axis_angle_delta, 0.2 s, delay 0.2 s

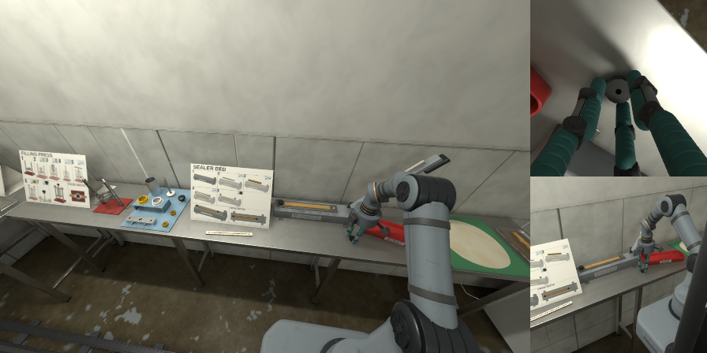R 549 -176 21, -1 0 -100, -99 13 0, 29. Camera 25 180 775, 77 10 -63, 13 -99 0

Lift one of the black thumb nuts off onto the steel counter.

position: 0.0 0.0 -0.1; rotation: -0.07 -0.93 0.37 0.1; gripper: 4.8
